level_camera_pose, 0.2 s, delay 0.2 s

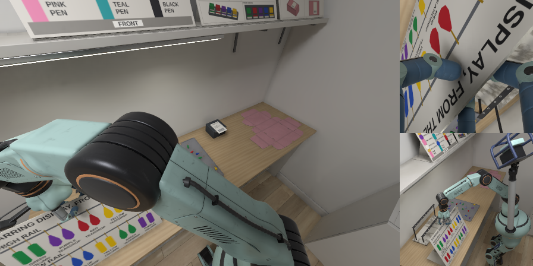R -419 493 154, 1 100 0, -52 0 86, 4, tips 0 -14 133, 6 4 133, -7 4 133. Base. Camera 739, 0 70 72, 100 0 0
R395623288501600500448500586004t500500500i500500500m500500500 B500500500

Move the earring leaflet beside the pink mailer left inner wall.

R399620281501600500448500586000t500504498i494497496m506496496
